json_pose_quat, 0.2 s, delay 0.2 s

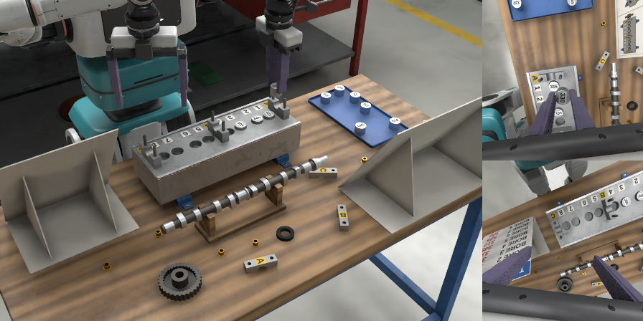R 372 -94 294, 0 0 -100, 50 87 0, 128. L 355 255 213, 0 1 -100, 100 1 0, 29. Base. Camera 1396 -513 995, -66 42 -62, 54 84 0
{"right": {"position": [0.372, -0.094, 0.294], "rotation": [0.001, 0.257, 0.966, 0.000], "gripper": 0.128}, "left": {"position": [0.355, 0.255, 0.213], "rotation": [0.003, -0.704, -0.711, -0.004], "gripper": 0.029}, "base": [0.000, 0.000, 0.000]}

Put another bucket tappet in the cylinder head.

{"right": {"rotation": [0.001, 0.257, 0.966, 0.001]}, "left": {"position": [0.333, 0.148, 0.196], "rotation": [0.001, -0.703, -0.711, 0.001], "gripper": 0.000}}
